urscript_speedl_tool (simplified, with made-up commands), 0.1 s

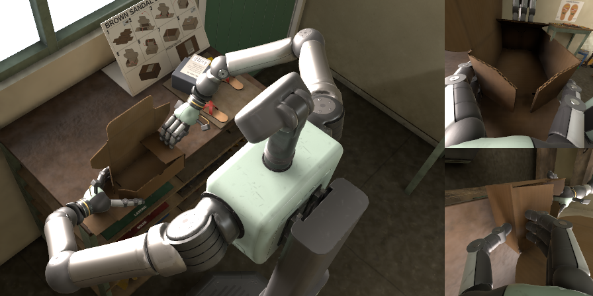R -56 1417 1027, -48 71 -51, -49 -70 -52, 24, tips 0 -22 145, 23 19 146, 0 20 147, -23 20 147. L -203 1475 882, 69 21 70, 71 -1 -70, 126, tips 0 87 138, 23 -72 146, 0 -72 147, -23 -72 147. Base. Camera 2348, 7 81 58, 100 -8 0

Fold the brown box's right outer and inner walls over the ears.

right: speedl(in_tool([0.000, 0.004, 0.006, 0.17, 0.01, -0.01]), a=5)
right: rq_move(206)
right: set_thumb([0.000, 0.000, 0.000])
right: set_index([0.000, 0.000, 0.000])
right: set_middle([0.000, 0.000, 0.000])
right: set_ring([0.000, 0.000, 0.000])
left: speedl(in_tool([0.004, 0.003, -0.003, 0.00, 0.00, 0.00]), a=5)
left: rq_move(0)
left: set_thumb([0.000, 0.018, -0.015])
left: set_index([0.000, -0.044, -0.016])
left: set_middle([0.000, -0.034, -0.016])
left: set_ring([0.000, -0.038, -0.016])
set_base([0.000, 0.000, 0.00])
